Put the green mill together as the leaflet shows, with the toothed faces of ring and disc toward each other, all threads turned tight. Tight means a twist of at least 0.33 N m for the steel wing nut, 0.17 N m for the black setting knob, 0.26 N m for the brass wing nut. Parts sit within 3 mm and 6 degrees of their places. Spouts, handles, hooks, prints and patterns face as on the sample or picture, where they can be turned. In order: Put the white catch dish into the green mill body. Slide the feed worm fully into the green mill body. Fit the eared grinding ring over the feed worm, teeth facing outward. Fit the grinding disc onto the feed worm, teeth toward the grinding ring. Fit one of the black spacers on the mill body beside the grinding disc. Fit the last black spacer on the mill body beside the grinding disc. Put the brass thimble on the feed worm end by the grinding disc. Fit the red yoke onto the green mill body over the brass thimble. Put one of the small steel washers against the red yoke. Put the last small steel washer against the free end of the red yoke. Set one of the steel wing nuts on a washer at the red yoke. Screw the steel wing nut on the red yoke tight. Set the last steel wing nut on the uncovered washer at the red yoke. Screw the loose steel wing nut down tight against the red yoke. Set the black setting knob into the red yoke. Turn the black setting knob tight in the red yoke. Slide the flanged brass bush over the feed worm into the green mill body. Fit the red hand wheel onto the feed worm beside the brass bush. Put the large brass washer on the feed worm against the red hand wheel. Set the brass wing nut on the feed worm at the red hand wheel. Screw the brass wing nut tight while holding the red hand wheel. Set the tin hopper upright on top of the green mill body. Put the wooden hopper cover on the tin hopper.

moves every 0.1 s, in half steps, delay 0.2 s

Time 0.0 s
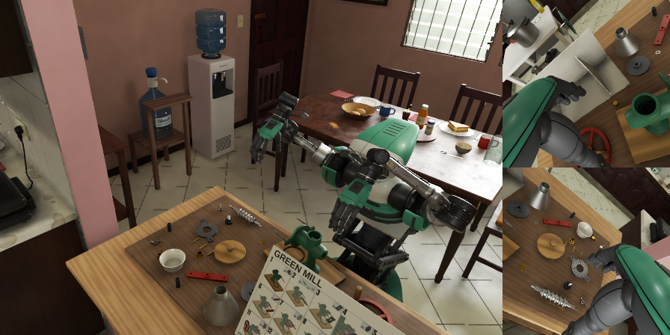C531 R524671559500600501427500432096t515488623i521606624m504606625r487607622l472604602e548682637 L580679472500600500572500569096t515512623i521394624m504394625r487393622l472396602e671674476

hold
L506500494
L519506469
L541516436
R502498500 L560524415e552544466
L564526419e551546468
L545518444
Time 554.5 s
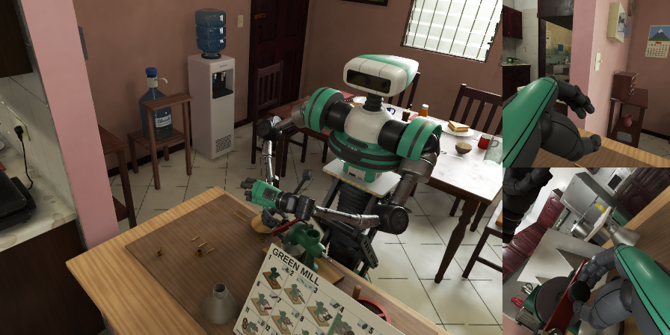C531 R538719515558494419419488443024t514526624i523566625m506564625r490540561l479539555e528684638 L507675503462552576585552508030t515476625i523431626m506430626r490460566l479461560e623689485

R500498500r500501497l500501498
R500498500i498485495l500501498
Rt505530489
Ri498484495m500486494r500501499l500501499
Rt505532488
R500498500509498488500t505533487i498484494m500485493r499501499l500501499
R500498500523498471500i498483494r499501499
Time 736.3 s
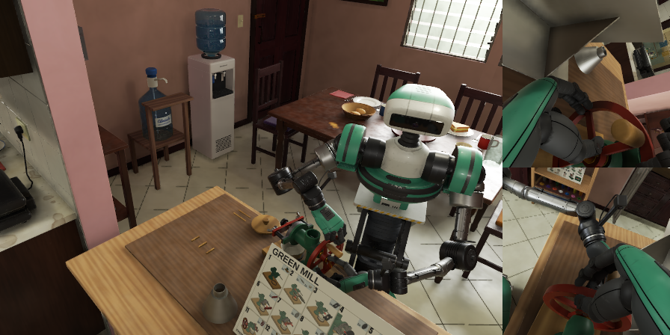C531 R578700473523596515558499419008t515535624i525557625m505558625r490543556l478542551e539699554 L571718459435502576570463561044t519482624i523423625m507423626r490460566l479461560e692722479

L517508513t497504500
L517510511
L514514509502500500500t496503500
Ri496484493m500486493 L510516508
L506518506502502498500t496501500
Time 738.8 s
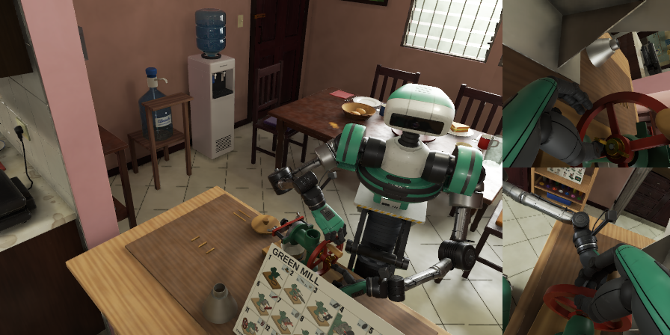C531 R578700473523596515558499419008t515535624i525557625m505558625r490543556l478542551e539699554 L569729458435503576569459560046t514484624i523423625m507423626r490460566l479461560e690723481

L488486491
Ri495483493m500487493 L490482492502500498500t502496500
L494478494t503497500
L496478498
Ri498484493m499488494 L500478502t504499501
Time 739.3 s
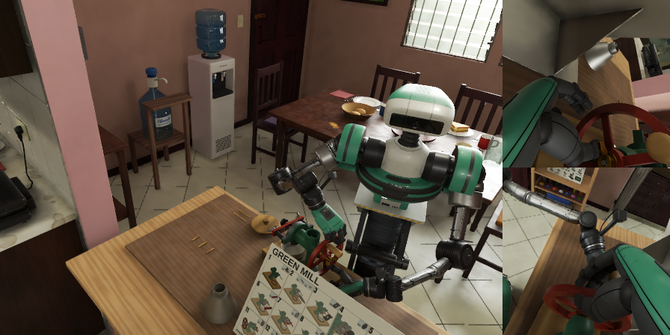C531 R578700473523596515558499419008t515535624i522558625m506558625r490543556l478542551e539699554 L567725456435503576568458559043t513481624i523423625m507423626r490460566l479461560e687721479

L502478506500500498500t504501501
L506478508t505503501
L510482510t504504501
L515486511502500498500t503505500
L515490513t502506500
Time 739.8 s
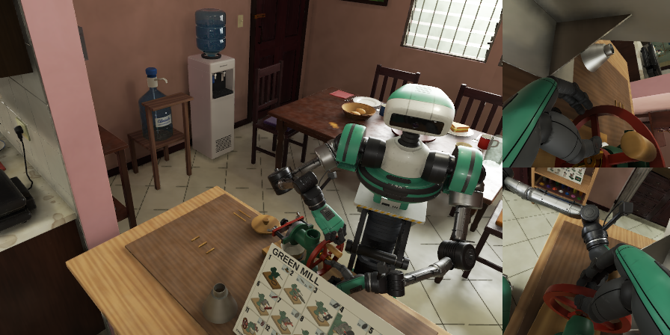C531 R578700473523596515558499419008t515535624i522558625m506558625r490543556l478542551e539699554 L568720457435503576568457560041t517479625i523423625m507423626r490460566l479461560e689720477

L517494513t501506500
L517498513t499506500
L517502513t497505500
L517506513502500498500
L517512511t496503500
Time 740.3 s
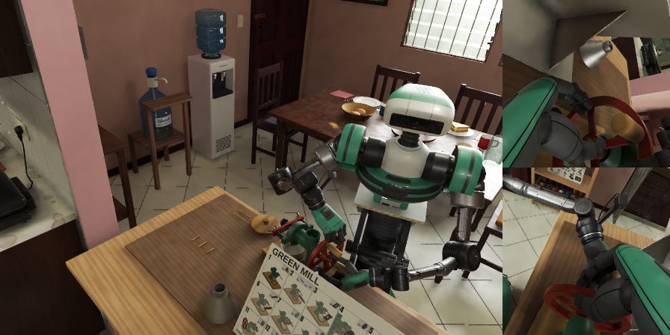C531 R578700473523596515558499419008t515535624i522558625m506558625r490543556l478542551e539699554 L572719460435503576567456559046t518484624i523423625m507423626r490460566l479461560e694722478

L514514509
L510516508t496502500
L506518506t496501500
L504522504500500498500
L502522500t495500500
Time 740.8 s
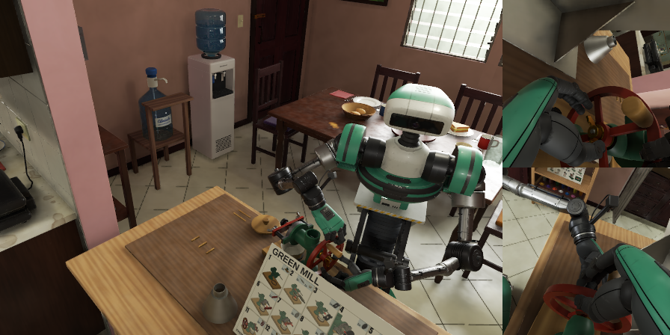C531 R578700473523596515558499419008t515535624i522558625m506558625r490543556l478542551e539699554 L575723462435503576567455559047t517485624i523423625m507423626r490460566l479461560e697724480

L498522498
Rt503527489i499485494m500487494 L494520496502500500500t495499500
L490518492t496498500
L488514491
L486508491500500498500t498496500
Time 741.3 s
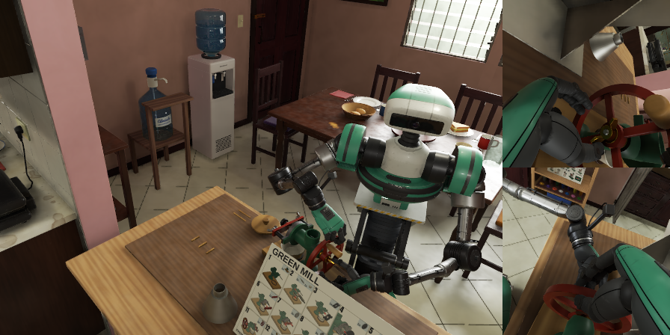C531 R578700473523596515558499419008t515535624i523557625m507558625r490543556l478542551e539699554 L574728462435503576567453558049t514487625i523423625m507423626r490460566l479461560e695724481

L483506489t498495499
L481502487t499494499
L481498489
L483492489500500498500t501494500
L485490489502500498500t502494500
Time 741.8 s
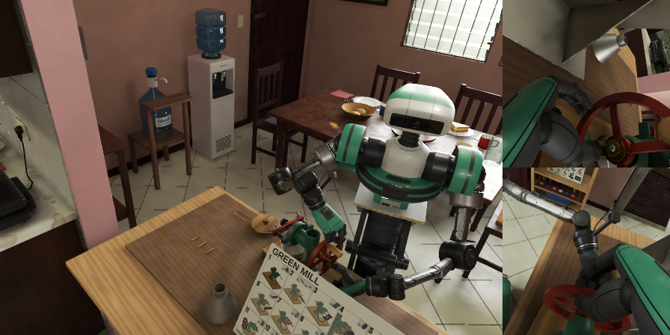C531 R578700473523596515558499419008t515535624i524557625m508558625r490543556l478542551e539699554 L569729459436503576566453558048t511486624i523423625m507423626r490460566l479461560e690723480

L488486491t503494500
Rt504528488i497485493m498488494 L490482492t504495500
L494478494t505495500
L496478496502500498500
L498476500t506497500
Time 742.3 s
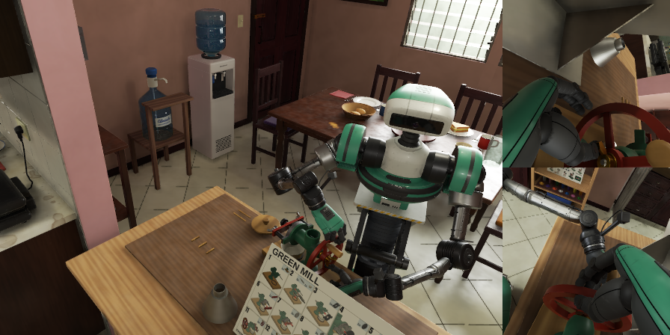C531 R578700473523596515558499419008t515535624i524557625m507558625r490543556l478542551e539699554 L567726457436503577566452558044t512482624i523423625m507423626r490460566l479461560e687720478

L502478504t505500500
L502484504t505502500
Lt504504500
Lt503505500
Lt502506501
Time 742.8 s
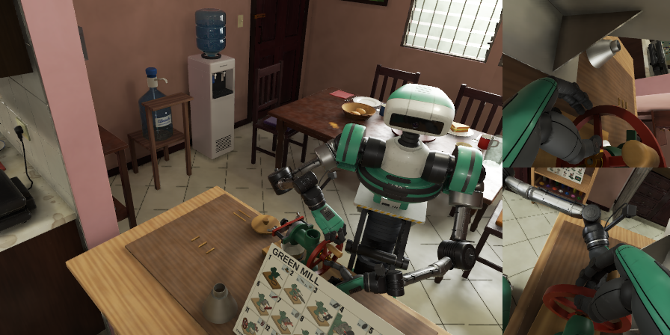C531 R578700473523596515558499419008t515535624i524557625m507558625r490543556l478542551e539699554 L567722457436503577566451557040t516479624i523423625m507423626r490460566l479461560e687719477

Lt502506501
L502498502t501506501
L506492504t501505500
L510488508500500498500t500505500e516498491
L513486511
